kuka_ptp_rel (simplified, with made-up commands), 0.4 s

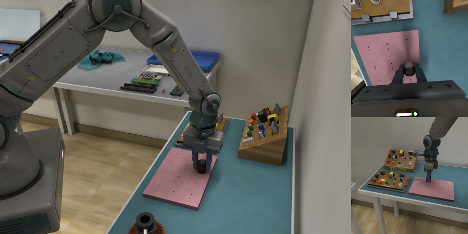R joints 7 47 12 102 -16 33 -39, 577 18 37, 0 0 -100, 81 -59 0, 29. Torso joints 489. Camera 307 -649 616, 24 84 -49, 96 -28 -2

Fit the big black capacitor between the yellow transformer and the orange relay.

PTP_REL {A1 0.20, A2 -1.27, A3 0.43, A4 0.17, A5 0.22, A6 1.10, A7 -0.31}
GRIP(0.0)
